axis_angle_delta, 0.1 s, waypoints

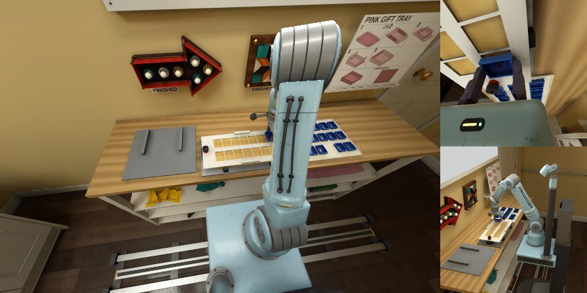R 473 -131 77, 0 -1 -100, 100 0 0, 49. Base. Camera 13 175 614, 59 -8 -80, -13 -99 0

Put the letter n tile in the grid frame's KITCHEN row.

position: -0.1 0.0 -0.7; rotation: 0.29 0.40 0.87 0.7; gripper: 4.6
